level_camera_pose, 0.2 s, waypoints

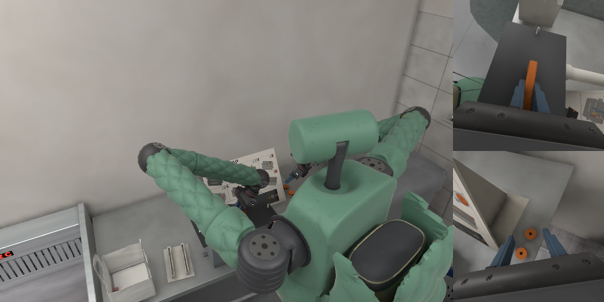R 282 1219 1488, -49 82 28, 51 1 86, 58. L -33 1110 1111, -59 77 -25, -39 0 92, 16. Base. Camera 1304, -3 56 83, 100 6 0
R570805622451582528551501586058 L492778528441577475461500592016 B500500500

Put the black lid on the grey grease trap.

L492778528441576474461501592050
